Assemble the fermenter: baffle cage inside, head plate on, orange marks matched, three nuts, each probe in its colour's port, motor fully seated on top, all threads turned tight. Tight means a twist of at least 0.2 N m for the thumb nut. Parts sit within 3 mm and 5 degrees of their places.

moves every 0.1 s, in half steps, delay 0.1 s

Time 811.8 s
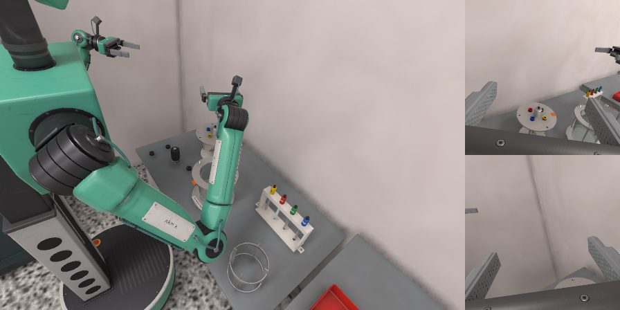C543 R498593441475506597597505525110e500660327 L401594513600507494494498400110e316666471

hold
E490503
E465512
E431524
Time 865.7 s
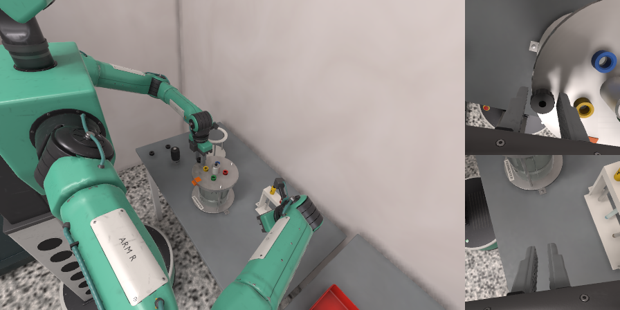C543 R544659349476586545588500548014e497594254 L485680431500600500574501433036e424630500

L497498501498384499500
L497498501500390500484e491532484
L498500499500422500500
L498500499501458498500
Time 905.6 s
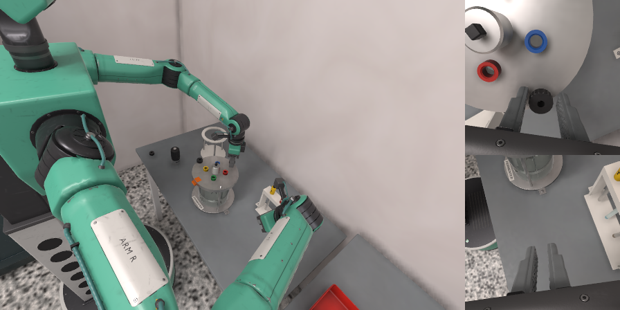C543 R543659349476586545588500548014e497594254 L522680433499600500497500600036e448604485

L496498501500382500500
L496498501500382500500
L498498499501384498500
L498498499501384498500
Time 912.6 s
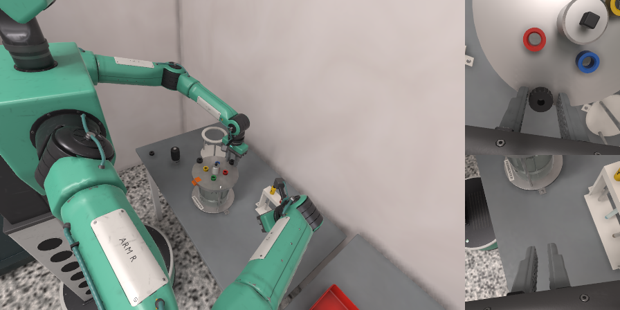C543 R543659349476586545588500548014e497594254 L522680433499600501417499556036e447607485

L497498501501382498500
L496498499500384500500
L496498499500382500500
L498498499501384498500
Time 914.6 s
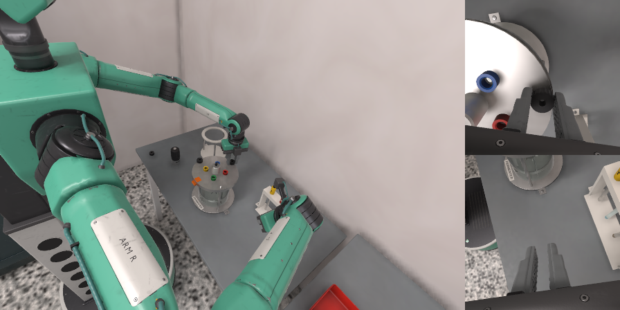C543 R544659349476586545588500548014e497594254 L522680433500600500592501539026e443622482

L497498501500484500500
hold
L497498501500500500490
hold
L497498501500508500500
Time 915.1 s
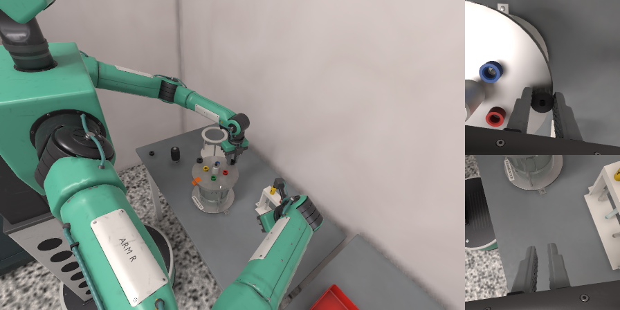C543 R543659349476586545588500548014e497594254 L522680433500600500587500549026e443623482

L497498501500546500500
L497498501500588500500
L497498501500612500500
L497498501500616500500
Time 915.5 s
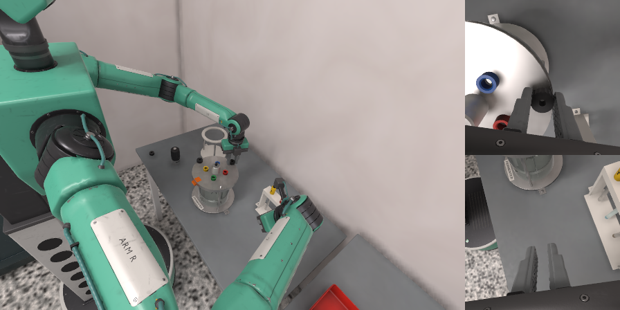C543 R543659349476586545588500548014e497594254 L522680433500600500598500520026e444621483

L497498501500618500500
L496498501500618500500
L496498501500616500500
L495498502499618502500
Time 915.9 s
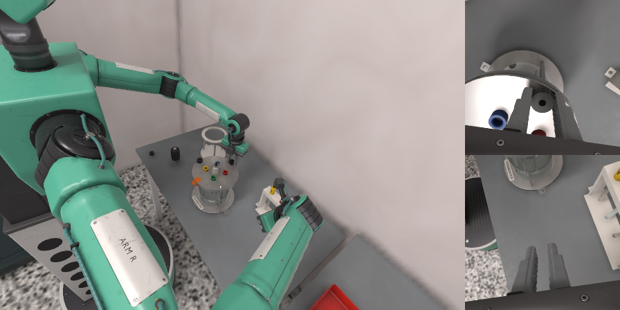C543 R544659349476586545588500548014e497594254 L522680433500600500574500433026e445615484

L495500502499618502500
L495500502499618502500
L495500502500616500500
L495500502499616502500
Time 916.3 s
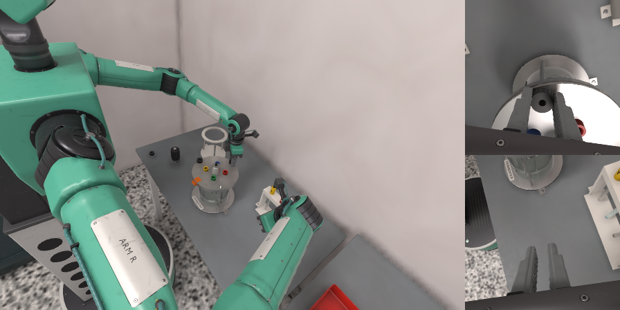C543 R543659349476586545588500548014e497594254 L522680433500600500510500401026e446613484

L495500502499616502500
L495500502499616502500
L494500504499618502500
L494500504499618502500
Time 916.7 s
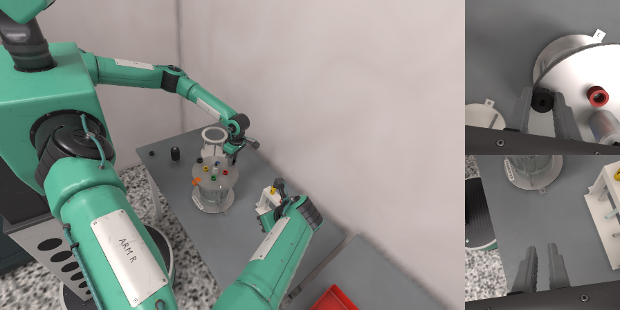C543 R543659349476586545588500548014e497594254 L522680433500600500433500426026e446610485

L494500504499616502500
L494500504499616502500
L494500504501616503500
L496500505501616503500
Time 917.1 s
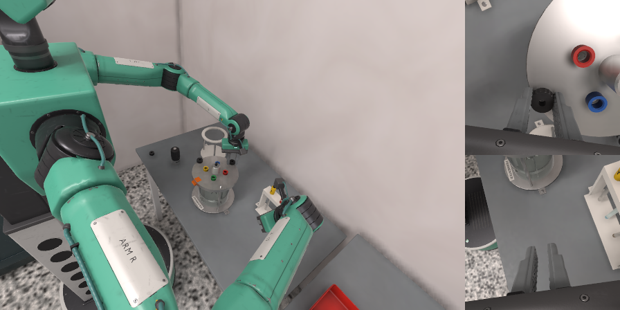C543 R544659349476586545588500548014e497594254 L522680432500600500401500511026e447607485

L496500505501614503500
L496500505501616503500
L496500505501616503500
L496500505501618503500
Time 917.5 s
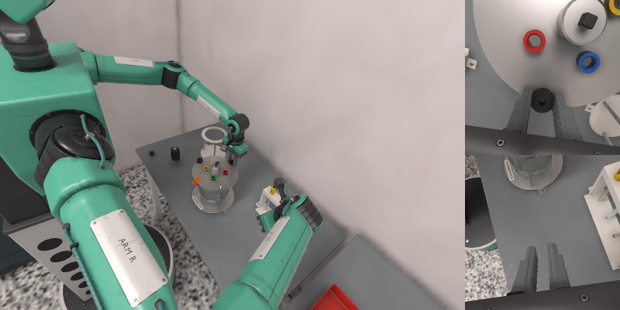C543 R543659349476586545588500548014e497594254 L522680433500600499432500574026e447605485

L496500505502616501500
L496500505502612501500
L496500505502578501500
L496500505502542501510
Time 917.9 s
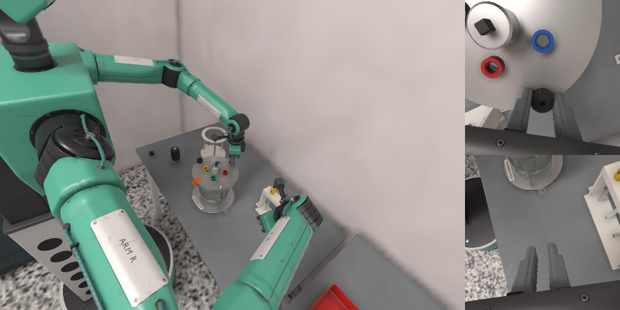C543 R544659349476586545588500548014e497594254 L522680433500600500508500600026e448604485

L497500503502516501500
hold
hold
L497498501500492500500
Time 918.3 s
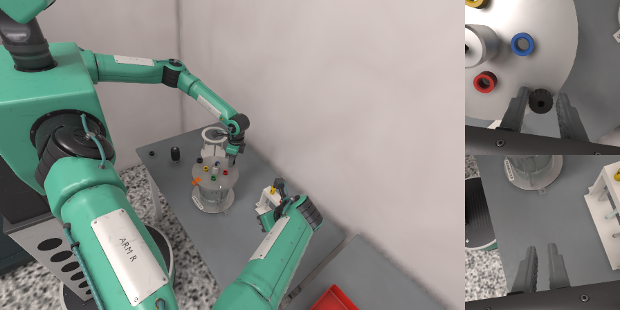C543 R543659349476586545588500548014e497594254 L522680433499600500527500596036e448603485

L497498501500454500500
L496498501501410498500e502516494
L496498501501386498500
L497498501500384500500
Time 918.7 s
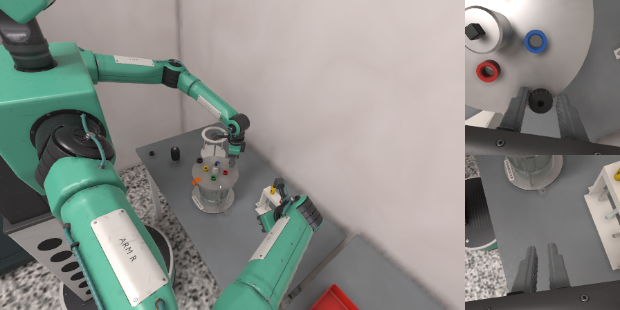C543 R544659349476586545588500548014e497594254 L522680433500600500486500599036e447605485

L497498501500384500500
L498498499501384498500
L496498499501384498500
L496498499500384500500
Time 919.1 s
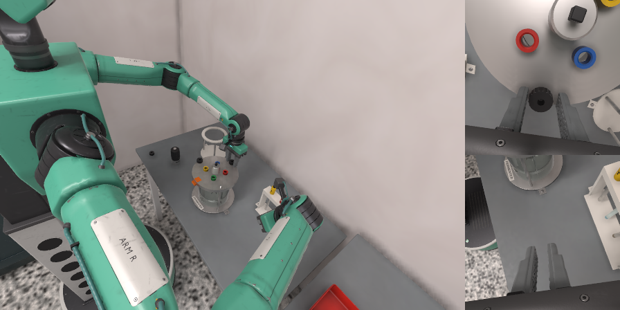C543 R544659349476586545588500548014e497594254 L522680433499600500423499564036e447607485

L497498501500384500500
L497498501501382498500
L497498501501382498500
L496498499500386500500
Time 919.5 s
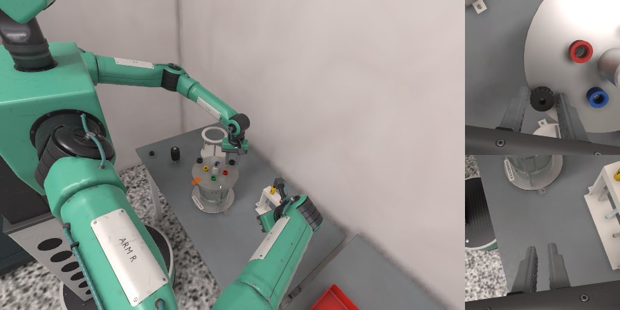C543 R544659349476586545588500548014e497594254 L522680433499600500401499486036e447609485

L498496499500384500500
L498496499501382498500
L497498501501382498500
L496500501500382500500
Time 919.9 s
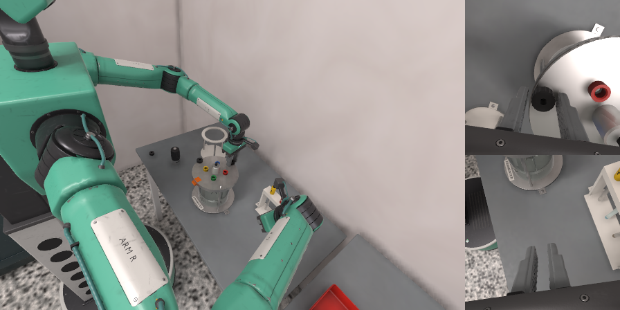C543 R543659349476586545588500548014e497594254 L522680433500600500443499417036e446611485

L497498501500384500500
L498498499502384501500
L498498499500384500500
L496498499501384498500
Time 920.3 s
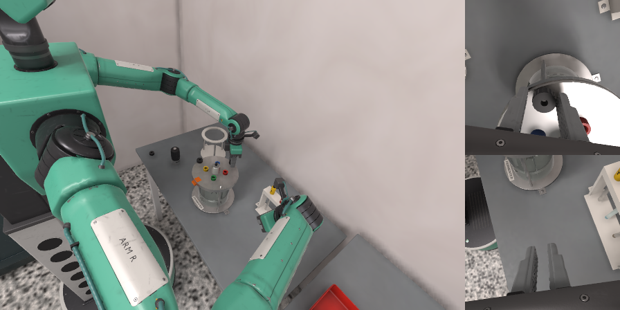C543 R543659349476586545588500548014e497594254 L522680433499600500533500406036e445614484

L497498501501382498500
L497496501500384500500
L497498501500384500500
L496498499500382500500
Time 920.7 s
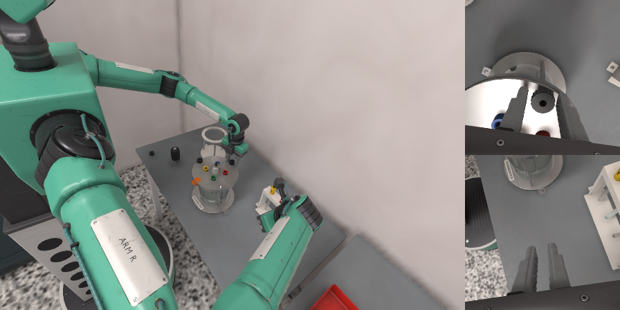C543 R543659349476586545588500548014e497594254 L522680433500600500592500461036e444618484

L498498499502384501500e497526486
L497498501500390500484
L497498501500422500500
L497498501500458500500
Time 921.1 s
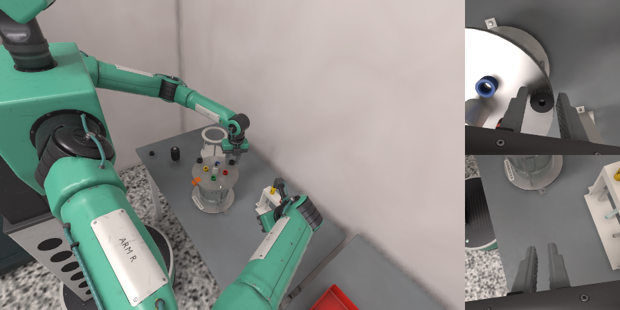C543 R543659349476586545588500548014e497594254 L522680433500600500595500532030e443622482

L497498501
L497498501501496498500
hold
L497498501500500500490
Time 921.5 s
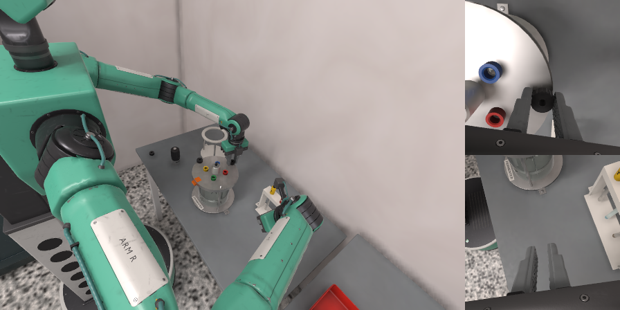C543 R543659349476586545588500548014e497594254 L522680433500600500587500549026e443623482

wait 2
L497498501500544500500
L497498501500588500500
L497498501500608500500
L497498501500610500500
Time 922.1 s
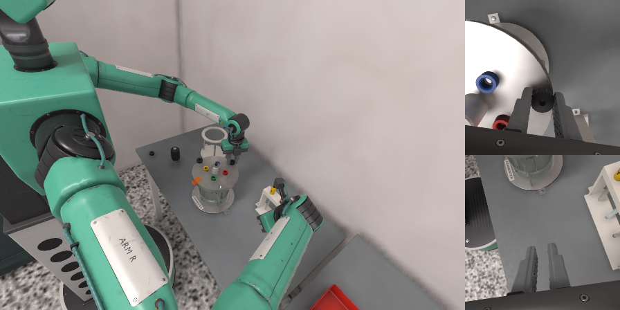C543 R543659349476586545588500548014e497594254 L522680433500600500598500521026e444621483

L497498501500612500500
L497498503500610500500
L495500502500612500500
L495500502500610500500
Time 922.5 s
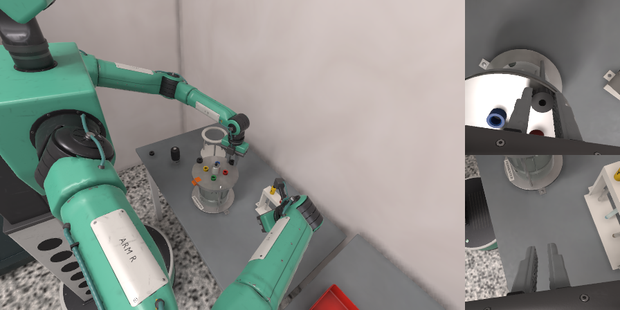C543 R544659349476586545588500548014e497594254 L522680433500600500579500438026e445616484

L495500502500612500500
L495500502500612500500
L495500502500612500500
L495500502500610500500
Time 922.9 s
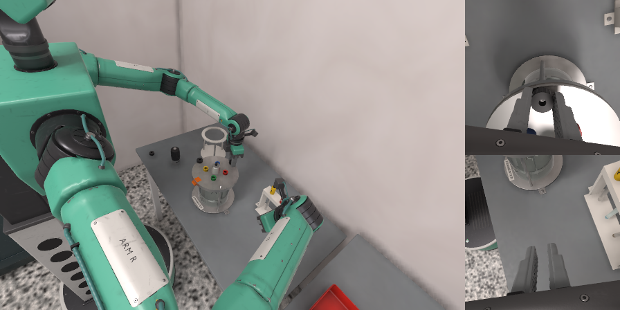C543 R544659349476586545588500548014e497594254 L522680433500600500521500402026e445614484

L495500502500610500500
L495500502500610500500
L495500502500612500500
L494500504499610502500
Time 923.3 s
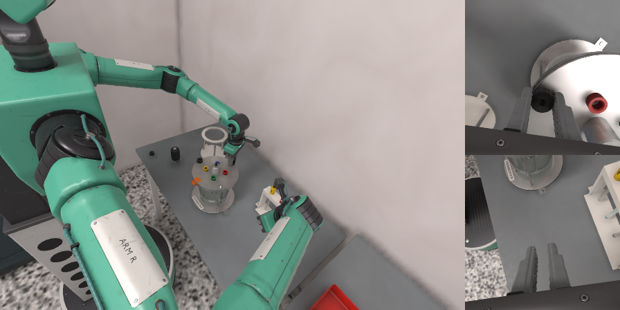C543 R544659349476586545588500548014e497594254 L522680433500600499436500423026e446610485

L494500504499608502500
L494500504499608502500
L494500504501610503500
L494500504502608501500
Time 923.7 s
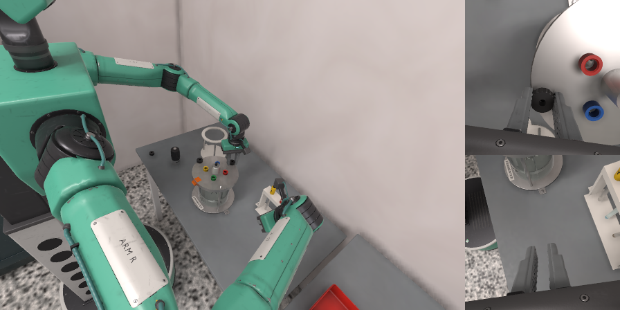C543 R544659349476586545588500548014e497594254 L522680433500600499402500481026e447608485

L494500504502596501500
L496500505501580503500
L496500505499572502500
L496500505500570500500
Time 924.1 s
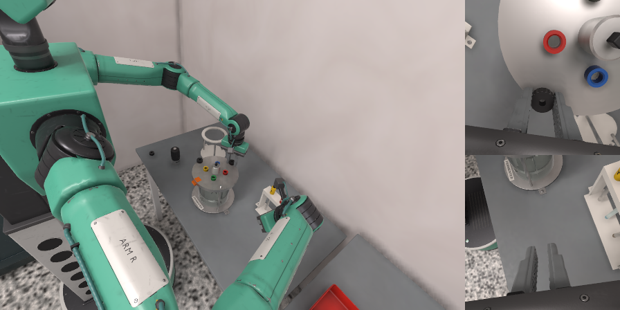C543 R543659349476586545588500548014e497594254 L522680433500600499415500552026e447606485

L495500502502570501500
L493500502502564501500
L493500502502544501504
hold
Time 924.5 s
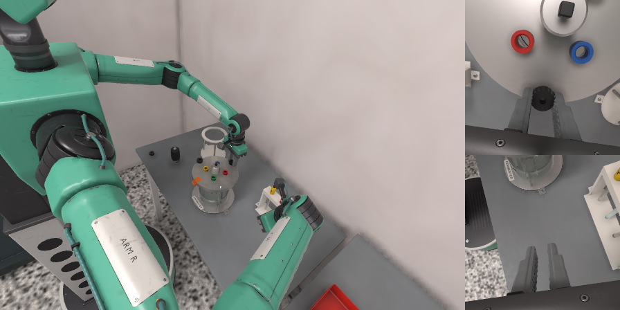C543 R544659349476586545588500548014e497594254 L522680433500600500443500582024e447605485

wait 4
L496498501500500500500
hold
hold
hold
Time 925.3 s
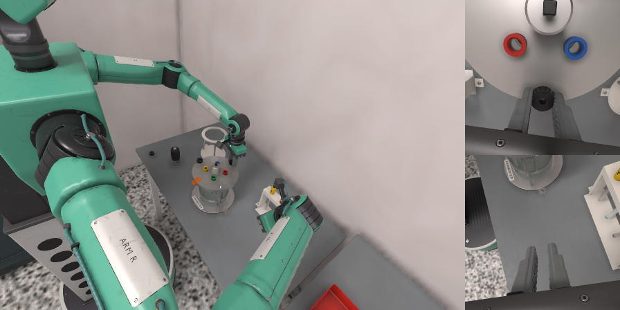C543 R543659349476586545588500548014e497594254 L522680433500600500449500586024e448605485

L497498501
hold
hold
hold
L497498501500500500512
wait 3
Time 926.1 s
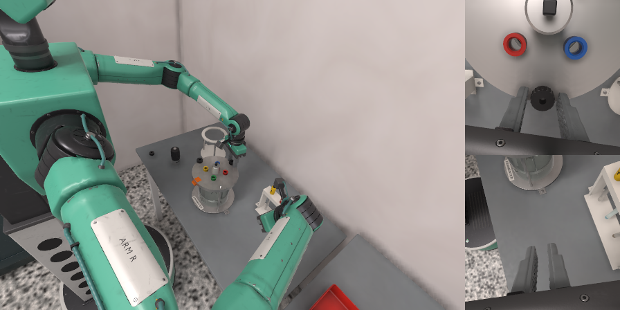C543 R543659349476586545588500548014e497594254 L522680433500600500449500586036e448605485

L496494499500500500512
L494476500
L489460502499494502500
L482456508499478502500
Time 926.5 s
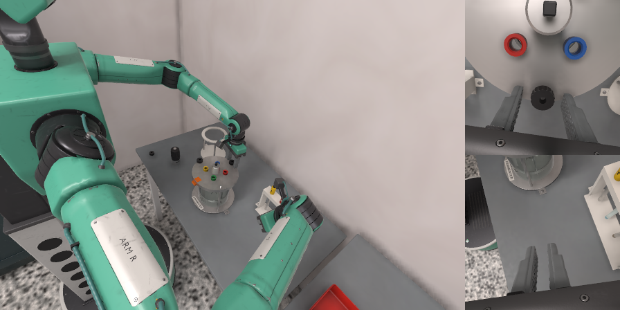C543 R544659349476586545588500548014e497594254 L522677433500600500449500586048e447603486

L472464513500466500500
L455478520500462500500
L439488529500460500500
L421500535500462500500
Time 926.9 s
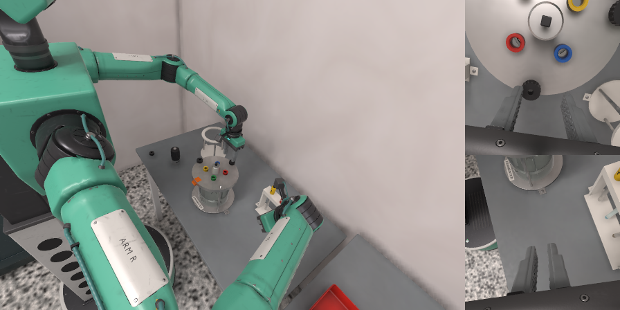C543 R544659349476586545588500548014e497594254 L515671436499600500430500572048e442600494

L407508541500462500500
L399518544500466500500
L398522546500466500500
L402526543499466502500
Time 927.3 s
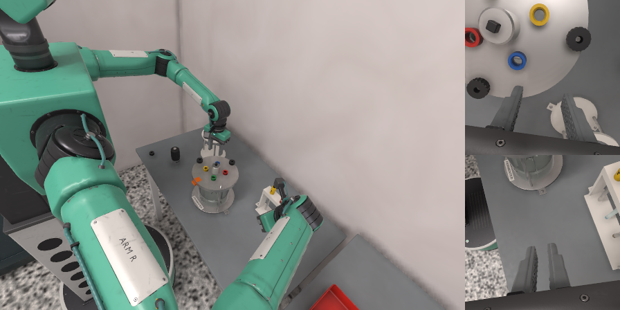C543 R543659349476586545588500548014e497594254 L499673443500600500416500554048e432601505

L407526541499464502500
L409526541499462502500
L406524543500460500500
L407524541500460500500
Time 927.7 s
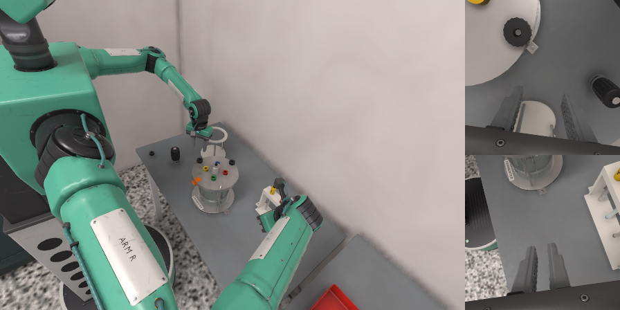C543 R544659349476586545588500548014e497594254 L477679453500600499404500526048e412605519

L407524541500460500500
L409526541499462502500
L406526543500462500500
L406526543500462500500
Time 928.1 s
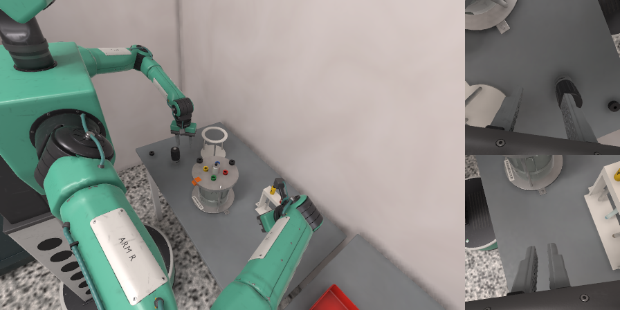C543 R543659349476586545588500548014e497594254 L461684460500600499400500502048e398607525

L406524543500462500500e402502524
L404526542499462502500e400500519
L406528543500464500500e395500513
L403534544500464500500e393496508
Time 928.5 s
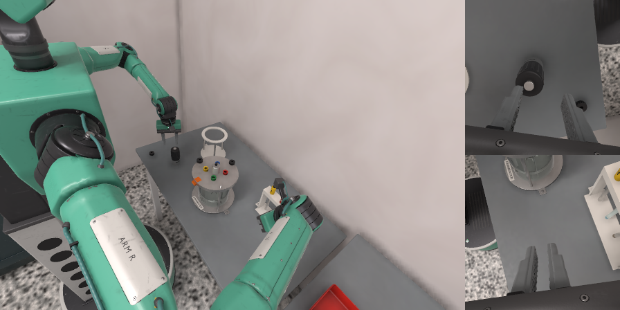C543 R543659349476586545588500548014e497594254 L439690470500600499404499471048e371608531

L404538542500464500500
L412542538500462500500
L426546533500462500500
L439552527500460500500
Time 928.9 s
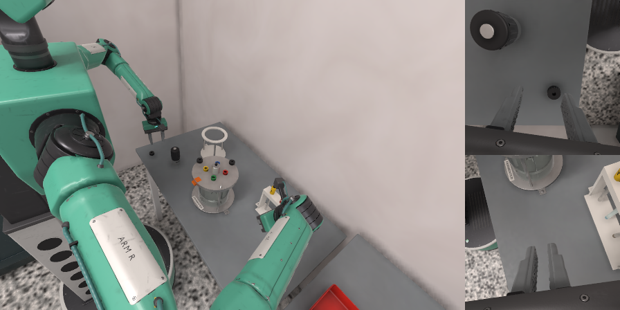C543 R543658349476586545588500548014e497594254 L422697477500600499413500450048e355608531

L455552520500462500500
L469552514500464500500
L482548508500470500500
L490540503500480500500
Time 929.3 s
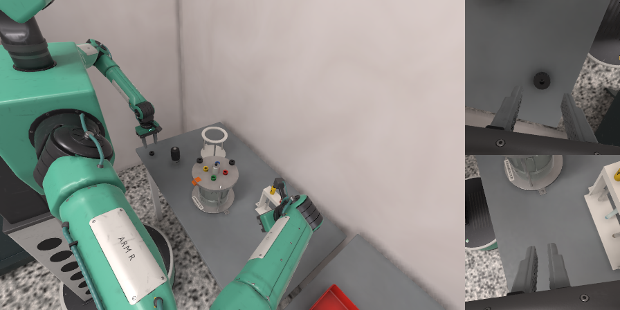C543 R543659349476586545588500548014e497594254 L412709482500600499432500426048e345611529

L496530501500488500500
L498514499
hold
hold
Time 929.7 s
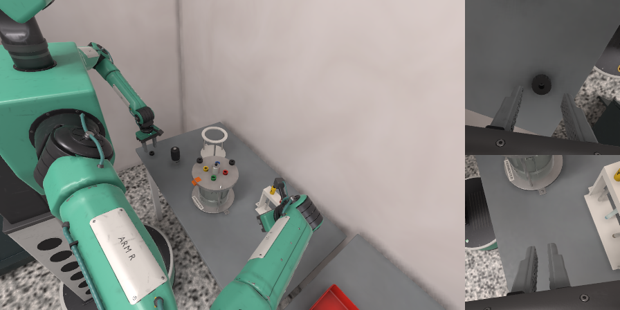C543 R543659349476586545588500548014e497594254 L411715483500600499438500421048e346613528

L500522500502500501500
L504544499504498501500e530524498
L504548499e530524498
L503534499
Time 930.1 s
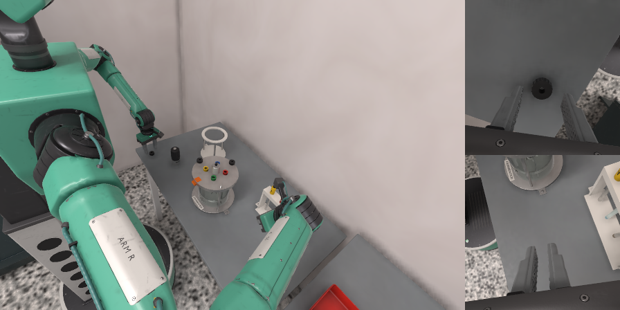C543 R543659349476586545588500548014e497594254 L411719483500600501439500421048e349615528

L498520499
hold
hold
L498498499500500500466
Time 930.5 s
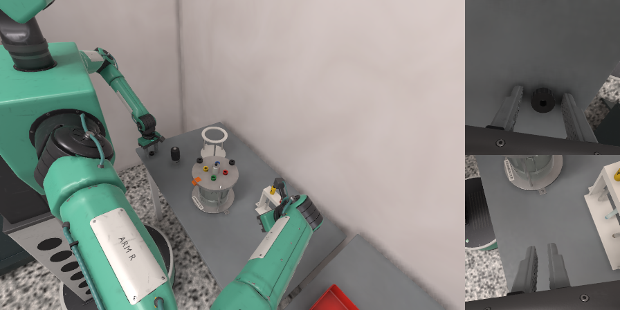C543 R543659349476586545588500548014e497594254 L412724483500600501439501421048e351618528

hold
hold
hold
hold
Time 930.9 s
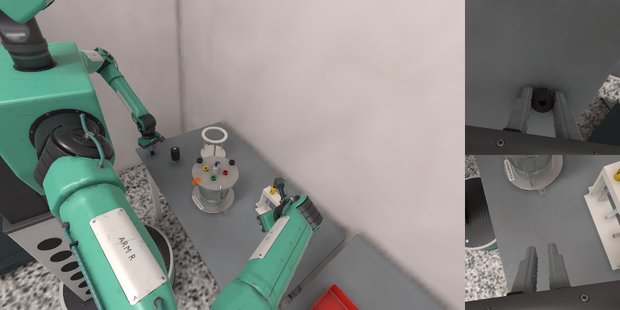C543 R543659349476586545588500548014e497594254 L412724483499600501439500421026e351618528

hold
L498476499500494500500
L501452498500488500500
L504432495500476500500
L510424489500466500500
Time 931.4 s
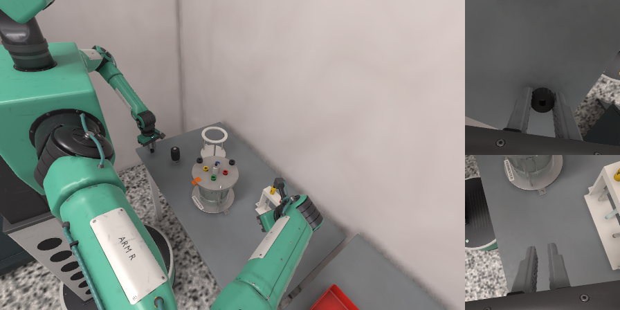C543 R543659349476586545588500548014e497594254 L412718482499600501444500417026e349616528

L517422483500460500500
L523430477500462500500
L534434470500460500500e532498505
L541440464500460500500e549502505
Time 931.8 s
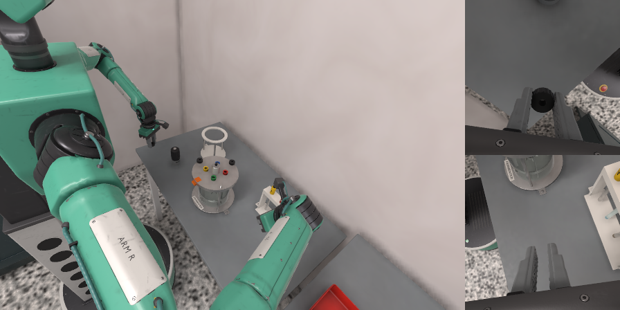C543 R543659349476586545588500548014e497595254 L417703478499600501469500405026e348613529

L548448456500462500500
L554452449501462498500
L563458442501460498500
L569462438500460500500
